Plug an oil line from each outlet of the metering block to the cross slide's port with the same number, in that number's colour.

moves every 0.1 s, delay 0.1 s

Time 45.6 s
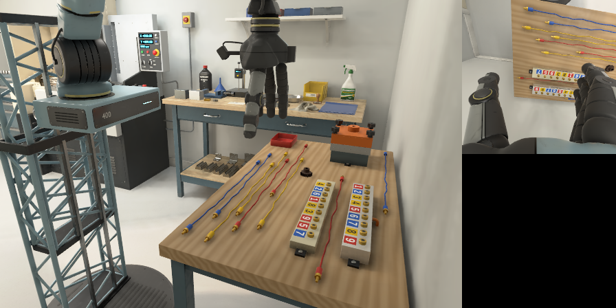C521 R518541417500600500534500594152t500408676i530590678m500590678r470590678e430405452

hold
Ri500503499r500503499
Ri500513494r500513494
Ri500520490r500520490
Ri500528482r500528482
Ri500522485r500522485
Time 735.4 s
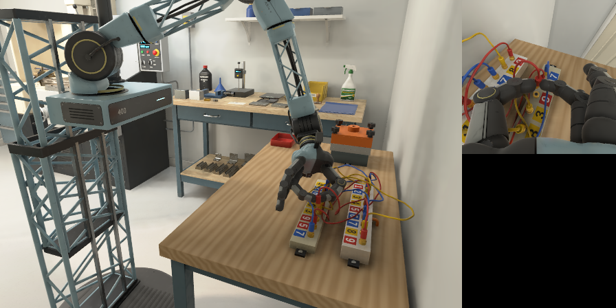C521 R556597425494547412400499506005t500483657i530593677m500511662r470593677e514460500

hold
hold
R500500500
R500503502501500502500
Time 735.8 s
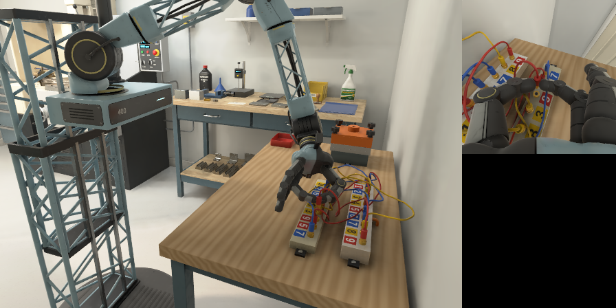C521 R556598425494547412400499506005t500482659i530595677m500510662r470595677e514460499

R501507505501500503500
R501509504500500503500
R501508503500500503500
Rt500512493m500481488
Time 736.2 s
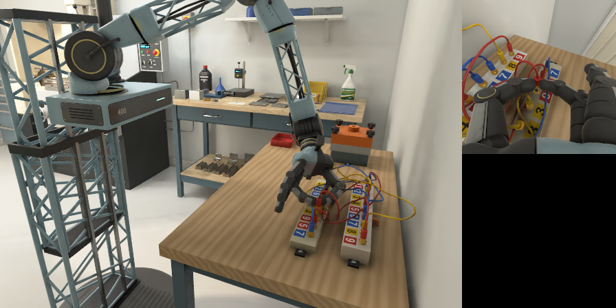C521 R557601426492548412400495506005t500482659i530595677m500510662r470595677e515463499

R500502500t500514492m500479485
Rt500516491m500476483
Rt500517490m500474481
Rt500519488m500471478
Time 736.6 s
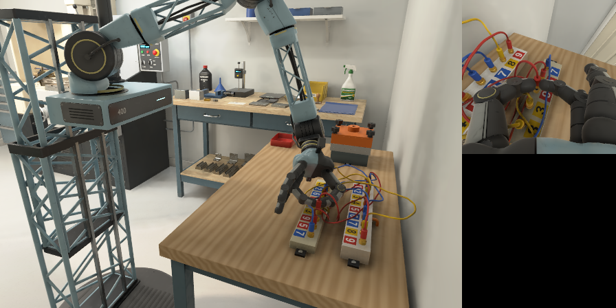C521 R557601426492548413400494507005t500482659i530595677m500510662r470595677e516463499

Rt500520487m500470477
hold
R499502501
R499505501
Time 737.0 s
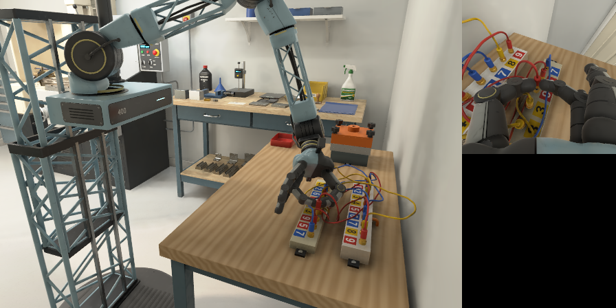C521 R557602426492548413400494507005t500482659i530595677m500510662r470595677e516463499

R500506500499500499500
R500506499
R500505499
R500504499
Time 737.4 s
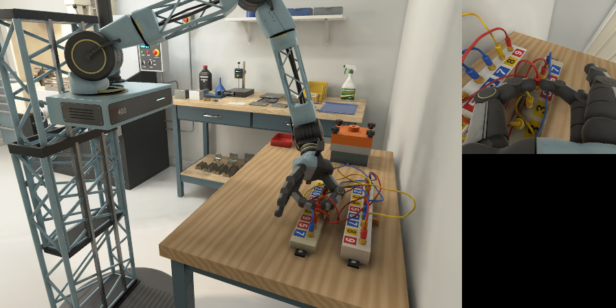C521 R557604426492547412400495507005t500482659i530595677m500510662r470595677e517465499

R500503500
hold
hold
R499506500
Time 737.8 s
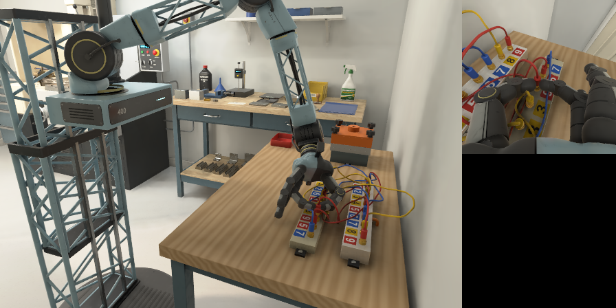C521 R557604426492547412400496507005t500482659i530595677m500510662r470595677e517466499

R499509500
R499508500500499501500
R499505500
hold
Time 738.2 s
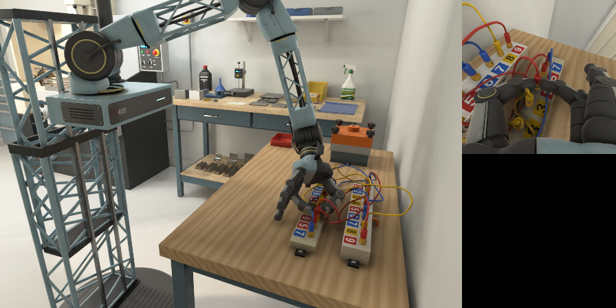C521 R557606426492547412400495506005t500482659i530595677m500510662r470595677e517467499

hold
hold
hold
R500501500t500519487i500501499m500471478r500501499
Rt500513492i500510494m500481486r500510494
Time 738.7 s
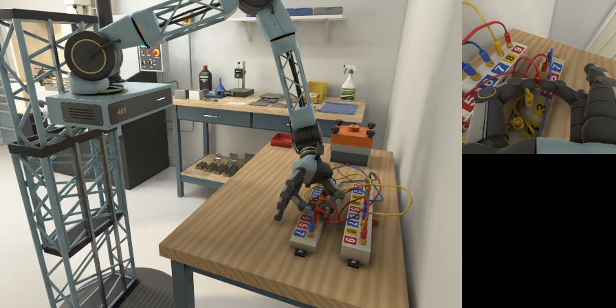C521 R557606426492548412400495506004t500482659i530595677m500510662r470595677e517467499

Rt500502497i500517491m500499495r500521487
R500499499t500495500i500522487m500510498r500522486
R499490497t500494500i500519487m500511499r500517489e496491503
R498481496t500494500m500511501r500511492
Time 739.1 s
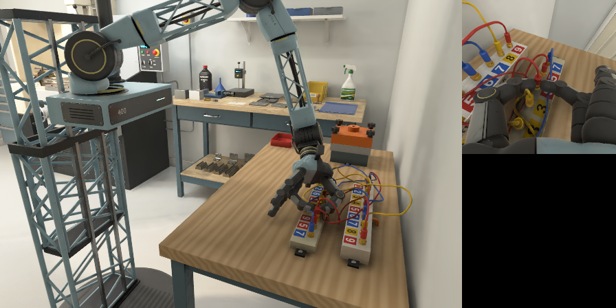C521 R557606426492548412400495506009t500481658i530614666m500514659r470615665e517467499

R498480495t500496499i500509493m500505501r500508494
R500484494t500499499m500501500
R500492496m500499500
Rt500501500
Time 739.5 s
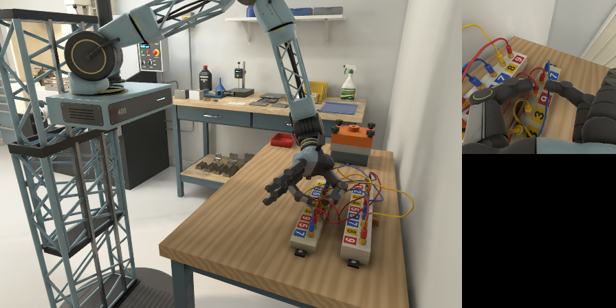C521 R556598424492547412400495506021t500477658i530624657m500521660r470625657e515461499

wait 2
Rt500501500m500498500
Rt500505500m500495500
hold
Rm500495500
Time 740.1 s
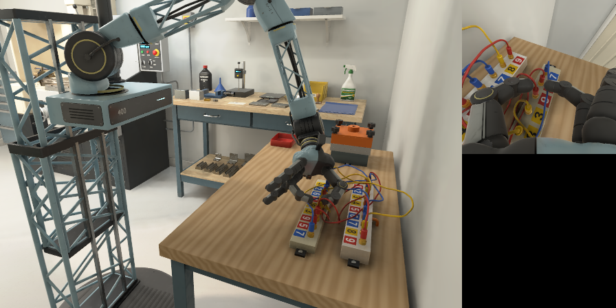C521 R556598424492547412400495506015t500479658i530624658m500518660r470625657e514461499

Rt500504500m500495500
Rm500495500
Rt500504500m500495500
Rt500504500m500495500
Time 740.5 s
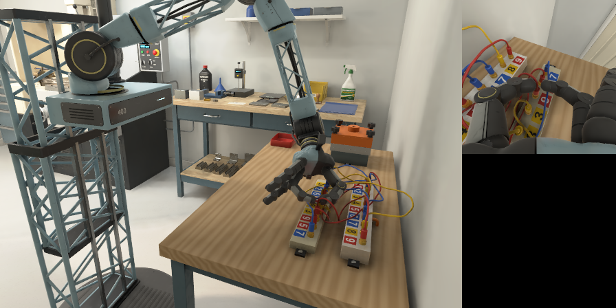C521 R556598424492547412400495506006t500483658i530624658m500512660r470625657e514461499

Rt500504500m500495500
Rt500504500m500495500
Rt500505500m500494500
Rt500505499m500494499
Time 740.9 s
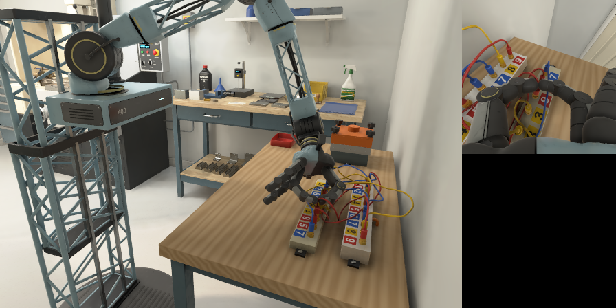C521 R556598424492547412400495506000t500486659i530624658m500508662r470625657e514461499

Rt500504497m500493496
Rt500511492i500497502m500482488r500496503
Rt500517488i500494505m500473480r500493506
Rt500519487i500491507m500472478r500492507
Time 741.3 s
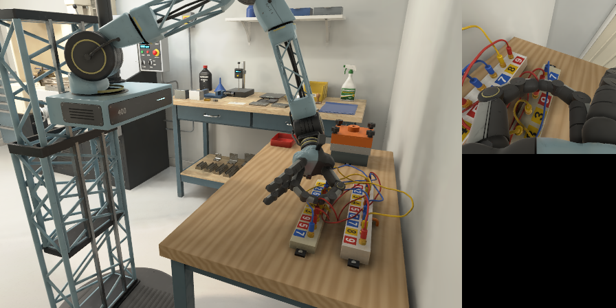C521 R556598424492547412400495506000t500488658i530619662m500506660r470621660e514461499

R500500500t500518488i500493506r500492506
R500504500i500495504r500492506
R500508500i500497502r500492506
R500511500r500492505
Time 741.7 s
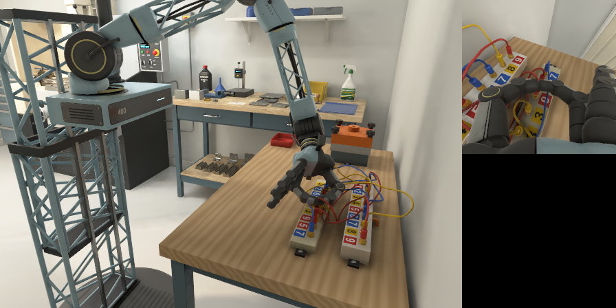C521 R556599424492547412400495506000t500489658i530610669m500506660r470612667e515462499

R500513500r500493505
R500515500500501500500i500498501r500496502
R500515499i500498501m500473480r500496502
R500516500i500497502r500499500
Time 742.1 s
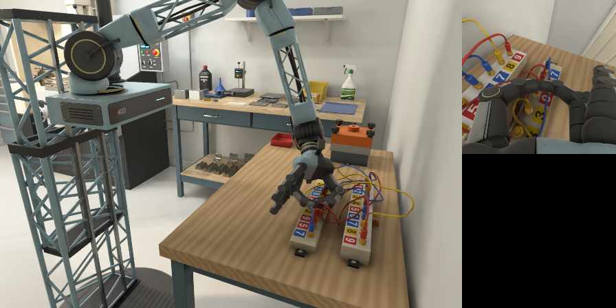C521 R556602424492547412400495507000t500489657i530608670m500506659r470605672e516464498

R499520500i500496502r500496502
Rr500495502
R499520501t500516491
Ri500497502r500495502
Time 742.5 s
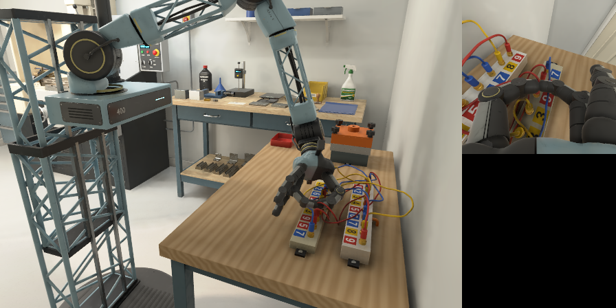C521 R557602424492547412400497507000t500490655i530603673m500507658r470599674e516465498

Ri500496502r500495502
R499518501m500473482
R499509501t500509495i500504497m500482489r500505497
R499500502t500496500i500515491m500501498r500517491
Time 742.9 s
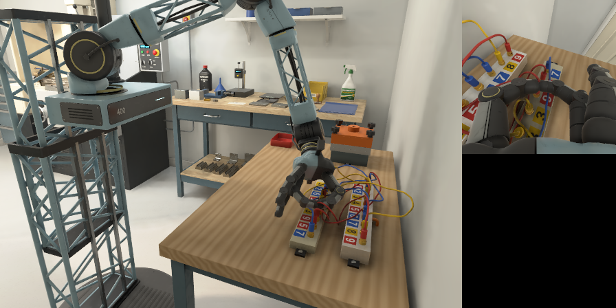C521 R557602424492547412400497507000t500490656i530599675m500507658r470595676e516465498

R500493505t500487502i500518488m500514501r500523486
R500488509t500485503i500516489m500517502r500520487
R500483512t500486502i500512491m500516502r500515489
R501477513500500500500t500493501i500509493m500507501
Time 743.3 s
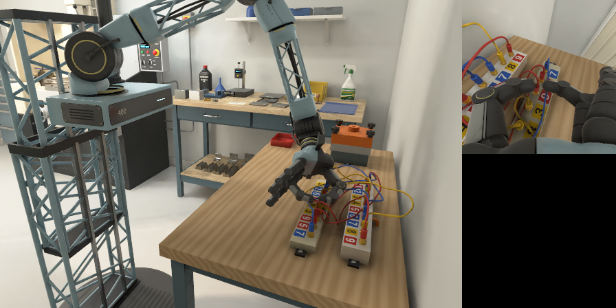C521 R556598427492547412400495507017t500479658i530619662m500519660r470619662e515461499

R501471514503500500500t500498500m500501500
R501465515507501500500
R500460514511501499500r500502498e474454487
R500459513513501499500e469451483
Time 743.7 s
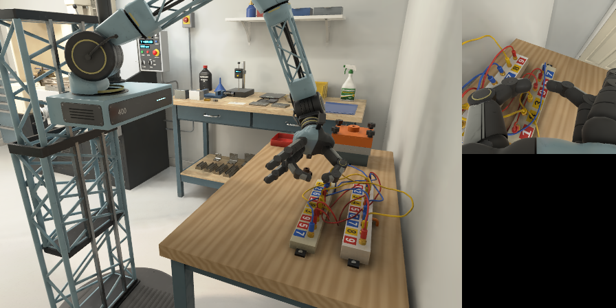C521 R557582434492555417400495506025t500475658i530625657m500523660r470623659e505443497

R501459513514501499500e468455478
R501462512514501500500e469460478
R501467510511501500500
R501472509509501500500
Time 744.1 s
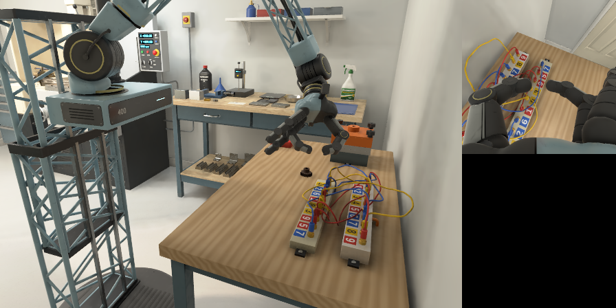C521 R557568439492569428400495506025t500475658i530625657m500523660r470623659e495429490

R501478508506501500500
R500483504504501500500
R500491503
hold
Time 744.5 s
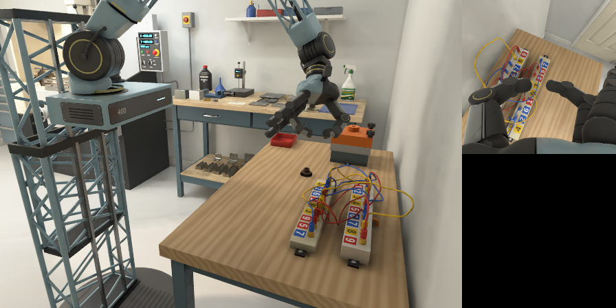C521 R557559442492574434400495507025t500475658i530625657m500523660r470623659e487421486

hold
hold
hold
hold
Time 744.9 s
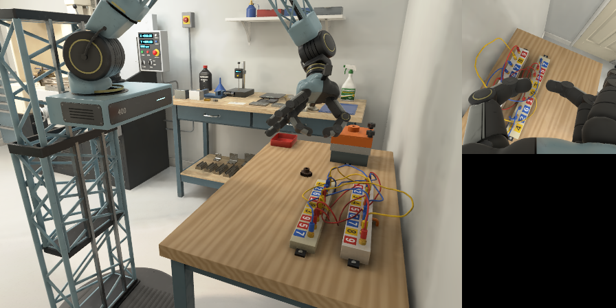C521 R557559442491574434400495507025t500475658i530625657m500523660r470623659e487420486

hold
hold
hold
hold
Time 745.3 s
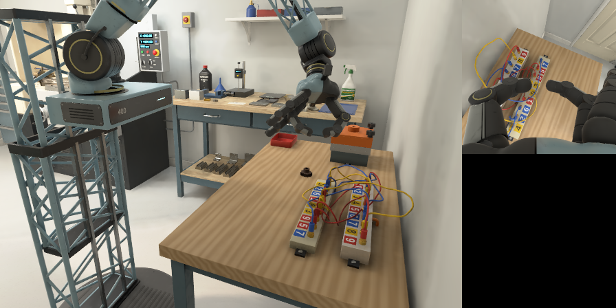C521 R557559442491574434400495507025t500475658i530625657m500523660r470623659e487420486

hold
